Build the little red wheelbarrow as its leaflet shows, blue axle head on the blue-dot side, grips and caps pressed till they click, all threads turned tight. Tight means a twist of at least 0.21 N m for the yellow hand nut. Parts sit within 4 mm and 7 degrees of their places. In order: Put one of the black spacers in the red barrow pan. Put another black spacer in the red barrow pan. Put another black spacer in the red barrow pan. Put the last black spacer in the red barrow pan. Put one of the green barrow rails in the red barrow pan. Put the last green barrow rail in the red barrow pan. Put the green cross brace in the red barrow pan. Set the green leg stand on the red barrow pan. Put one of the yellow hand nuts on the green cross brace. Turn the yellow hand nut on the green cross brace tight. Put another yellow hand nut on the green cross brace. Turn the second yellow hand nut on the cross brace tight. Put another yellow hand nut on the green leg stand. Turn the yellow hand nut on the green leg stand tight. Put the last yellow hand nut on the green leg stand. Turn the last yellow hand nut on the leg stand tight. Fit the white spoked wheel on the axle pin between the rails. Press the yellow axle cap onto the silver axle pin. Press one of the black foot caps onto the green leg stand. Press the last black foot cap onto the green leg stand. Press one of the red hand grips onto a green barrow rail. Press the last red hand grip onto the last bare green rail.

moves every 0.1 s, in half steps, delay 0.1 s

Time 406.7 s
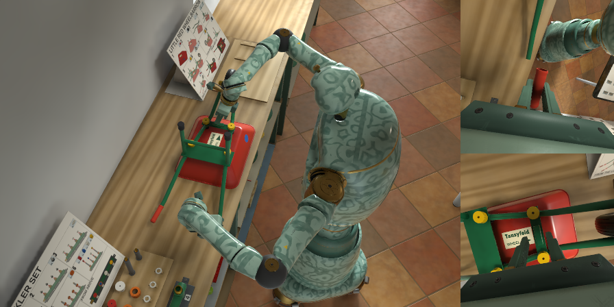C553 R488849555469595509528500596035e553790604 L489859428529594517595473486020e529801373

L500618506
L500606506
L502584506
L501558504
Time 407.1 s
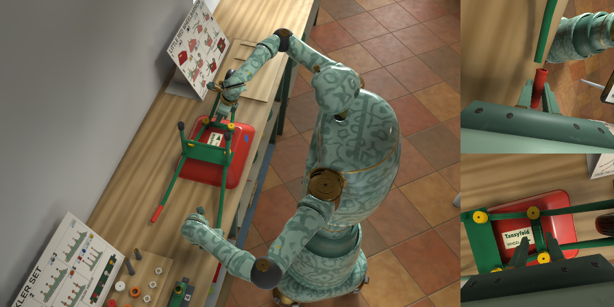C553 R488849555469595509528500596035e553790604 L489882429529594518595473486020e526807375

L499534502
hold
L500500500
hold
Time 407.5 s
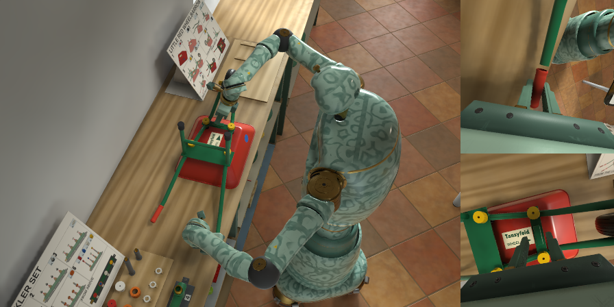C553 R488849555469595509528500596035e553790604 L489887429528594518596474486020e525809376

hold
R500518500 L503496510
R500538500 L504494520498498501500
R501542502 L504496522
